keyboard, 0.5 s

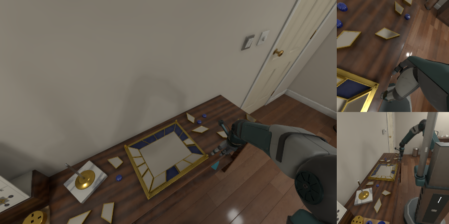R 255 658 338, -57 81 -13, 78 59 23, 39, tips 15 10 125, 15 84 126, 7 44 74. Base. Head 57 46. Camera 1514, 0 72 70, 100 0 0

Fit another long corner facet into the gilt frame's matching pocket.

> d12 f1 w24 i7 q19 l4
